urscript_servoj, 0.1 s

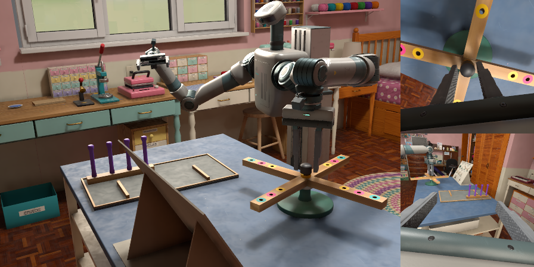R joints 52 29 -2 100 -71 85 -26, 617 -166 292, 13 99 -10, 99 -13 -5, 128. L joints 35 104 -33 69 100 -96 -156, 325 850 121, 0 0 -100, 79 -61 0, 40. Torso joints 518. Base. Camera 827 1809 548, -20 -93 -29, -97 22 -4
servoj([0.9008, 0.5016, -0.0338, 1.7432, -1.2420, 1.4799, -0.4595]) # right
rq_move(0) # right
servoj([0.6028, 1.8161, -0.5803, 1.1974, 1.7458, -1.6715, -2.7252]) # left
rq_move(174) # left
set_torso([0.518])
set_base([0.000, 0.000, 0.0000])

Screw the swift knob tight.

servoj([0.9030, 0.5017, -0.0341, 1.7428, -1.2417, 1.4800, -0.4578]) # right
servoj([0.5533, 1.8350, -0.5682, 1.2000, 1.7784, -1.6480, -2.1775]) # left
rq_move(164) # left
set_torso([0.517])
set_base([0.000, 0.000, 0.0003])
